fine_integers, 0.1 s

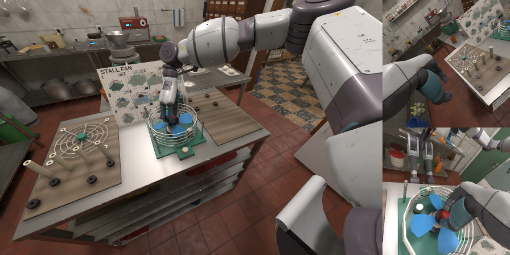R 660 -223 114, 0 0 -100, -65 76 0, 25, tips 21 33 153, 30 80 155, 5 77 154. L 619 438 284, 1 -1 -100, -93 38 -1, 18, tips 21 -31 153, 23 -84 155, 9 -54 93. Base. Head -33 45. Camera 225 -45 496, 60 -39 -70, -54 -84 0
66025,-22252,11353,10834,-29479,53,2544,2145,3283,15342,2992,8012,15454,535,7721,15390,61932,43824,28398,-17504,26066,-211,1761,2150,-3131,15303,2308,-8440,15511,862,-5424,9301,0,0,0,-5755,7801

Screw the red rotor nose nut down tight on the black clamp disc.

65979,-22322,11253,9296,-30071,-30,2578,2188,3479,15302,2992,8212,15454,535,7921,15390,61978,43868,28351,-17509,26066,-190,1790,2163,-3094,15310,2300,-8474,15516,860,-5421,9309,6,-8,-3,-5754,7802
